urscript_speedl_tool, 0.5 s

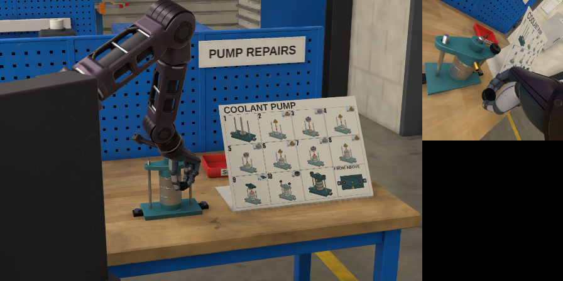R -75 595 1547, 0 100 0, 61 0 79, 23, tips 13 21 104, 20 57 105, 6 56 105, -9 35 47, -18 35 43. Base. Camera 712, 0 30 96, 100 0 0

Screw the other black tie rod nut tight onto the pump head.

speedl(in_tool([0.019, 0.001, -0.074, -0.01, 0.00, -0.69]), a=5)
rq_move(230)
set_thumb([0.000, 0.000, 0.000])
set_index([0.000, 0.000, 0.000])
set_middle([0.000, 0.000, 0.000])
set_ring([0.000, 0.000, 0.000])
set_little([0.000, 0.000, 0.000])
set_base([0.000, 0.000, 0.000])
